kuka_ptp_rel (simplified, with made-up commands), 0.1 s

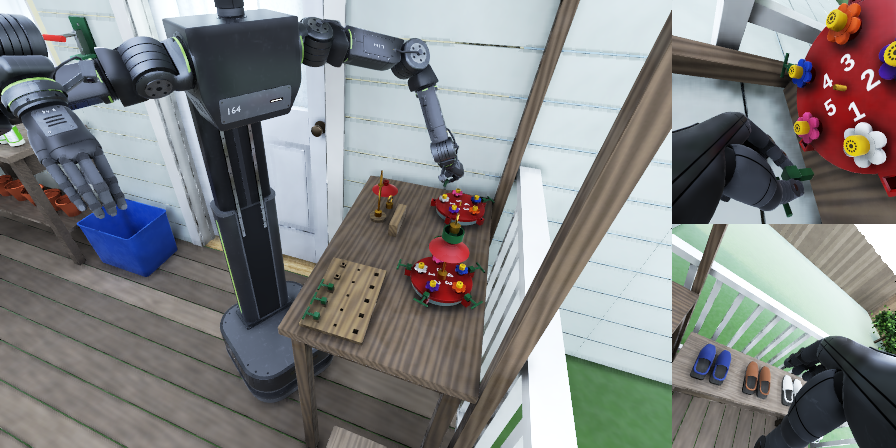R joints 142 98 -115 125 88 -81 19, 402 -379 506, 0 0 -100, 99 17 0, 81, tips 13 -10 103, 18 89 104, 3 90 105, -11 90 102, -24 88 86. L joints 60 74 -117 77 44 -56 87, 299 625 98, -50 17 -85, -51 -85 13, 3, tips 13 -29 105, 14 -51 106, 5 -38 53, -9 -36 47, -18 -35 43. Torso joints 934. Base. Camera 930 -370 774, -62 47 -62, 61 79 0

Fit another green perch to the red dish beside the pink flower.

L: PTP_REL {A1 -1.27, A2 -1.32, A3 -0.28, A4 -3.17, A5 -0.09, A6 3.21, A7 -1.09}
L: GRIP(0.0)
